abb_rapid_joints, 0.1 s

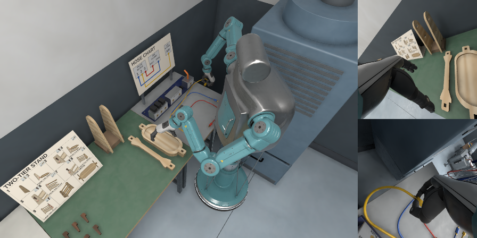R joints 57 110 -113 117 89 -41 -150, 109 -509 89, 40 -14 -90, -76 50 -42, 2, tips 18 35 106, 19 58 107, 6 45 63. L joints 45 8 -41 113 11 -112 45, 469 62 286, 0 0 -100, -100 0 0, 96, tips 15 12 123, 21 -106 124, 4 -106 125. Torso joints 458. Base. Camera 475 750 1315, -8 -61 -79, -99 13 0
T_ROB_R: MoveAbsJ [57.1,109.8,-113.2,116.8,89.2,-41.4,-149.6], vmax, fine, tool0;
T_ROB_R: g_MoveTo 1.8;
T_ROB_R: Set_thumb [18.0,34.5,105.8];
T_ROB_R: Set_index [18.6,57.9,107.3];
T_ROB_R: Set_middle [6.3,44.7,63.1];
T_ROB_L: MoveAbsJ [45.2,8.0,-41.3,112.6,10.7,-111.6,44.9], vmax, fine, tool0;
T_ROB_L: g_MoveTo 96.0;
T_ROB_L: Set_thumb [15.2,12.0,123.1];
T_ROB_L: Set_index [21.2,-105.6,124.2];
T_ROB_L: Set_middle [4.1,-106.2,125.3];
Set_torso [458.2];
Set_base [0.0,0.0,0.0];

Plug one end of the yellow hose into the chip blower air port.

T_ROB_R: MoveAbsJ [60.6,110.1,-114.1,116.1,90.3,-40.1,-137.8], vmax, fine, tool0;
T_ROB_R: g_MoveTo 0.0;
T_ROB_R: Set_thumb [20.7,53.9,94.8];
T_ROB_R: Set_index [22.7,39.8,95.4];
T_ROB_R: Set_middle [6.3,44.7,63.0];
T_ROB_L: MoveAbsJ [45.1,8.0,-41.4,112.6,10.6,-111.5,45.0], vmax, fine, tool0;
